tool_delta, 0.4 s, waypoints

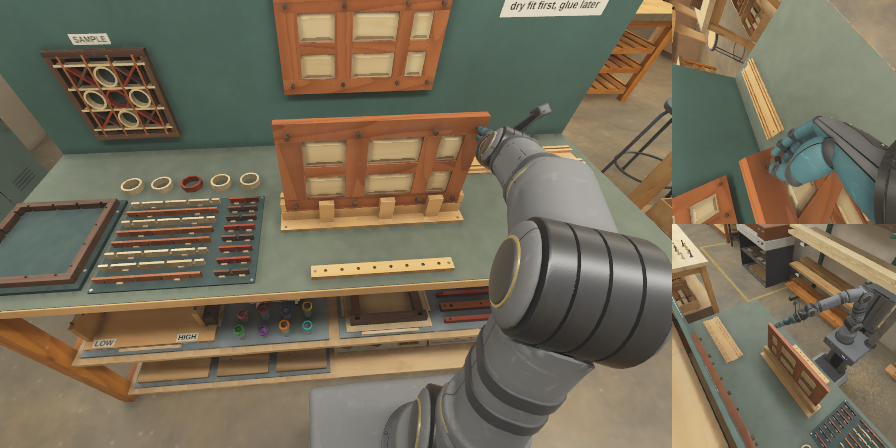R 316 364 588, -7 1 100, 51 86 3, 5, tips 12 30 104, 20 48 105, 5 47 105. Base. Head -5 48. Camera 1493, 0 74 67, 100 0 0

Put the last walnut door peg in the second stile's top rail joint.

R500500512500500500495t501509497i499495498m500497498 B500500500 E499500
